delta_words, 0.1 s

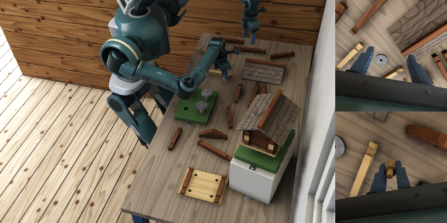R 183 1302 1517, 20 98 7, 32 0 -95, 19. L 320 1198 1678, 0 100 1, 32 1 -95, 68. Base. Camera 1359, -6 71 70, 100 8 0

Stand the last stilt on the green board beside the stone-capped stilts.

R left 26 up 34 near 23 cw 1 close 19 L left 24 down 16 near 3 B500500500
